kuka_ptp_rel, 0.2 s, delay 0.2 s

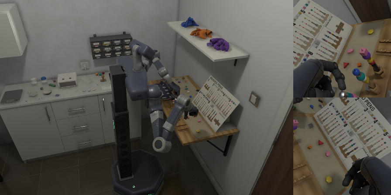R joints 92 63 -49 129 93 -101 -1, 320 -291 1067, 0 0 -100, 87 49 0, 13, tips 17 27 106, 18 66 108, 6 43 74, -10 40 66, -21 39 59. L joints 40 97 -86 131 66 -67 59, 346 31 1015, 0 0 -100, -76 64 0, 4, tips 12 -33 106, 24 -60 108, 7 -44 73, -10 -40 65, -21 -41 59. Torso joints 579. Base. Camera -297 -1358 2062, 23 79 -57, 96 -28 0

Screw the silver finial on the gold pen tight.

L: GRIP(0.0)
L: SET_thumb({thumb_x 0.0, thumb_y -4.9, thumb_z -1.6})
L: SET_index({index_x 0.3, index_y 5.8, index_z -1.1})
